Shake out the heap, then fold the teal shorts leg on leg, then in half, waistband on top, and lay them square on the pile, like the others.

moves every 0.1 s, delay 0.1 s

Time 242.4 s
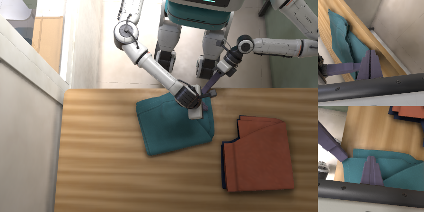C575 R552795328541591506504505400000e472724376 L550794346448568448549573547002e660739375

L500501503
hold
L500501503
L500501503
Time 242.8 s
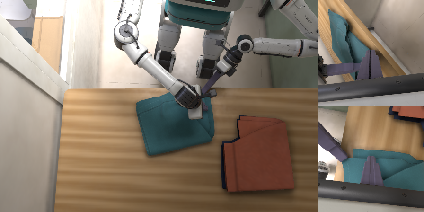C575 R552795328541591507504505400000e472724376 L550794346448568448549573547002e660739375

hold
hold
L500499501501503499510
L500498501502505499517
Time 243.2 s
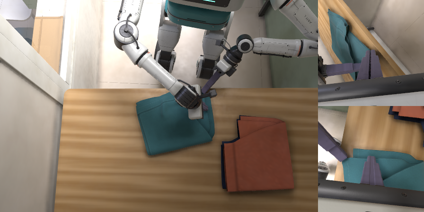C575 R552795328541591507504505400000e472724376 L550794347448568449549573547002e660738375

L500498500502506498500
L500498501502507498500
L501499500502506499500
L502498499501505500500
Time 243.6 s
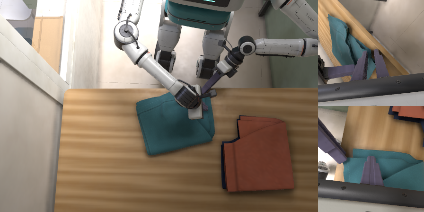C575 R552795328541591506504505400000e472724376 L550794347446571454555571545019e661736376

L504498500500505499500
L506497502501507498500
L509494502502508497500
L511490501502508497500
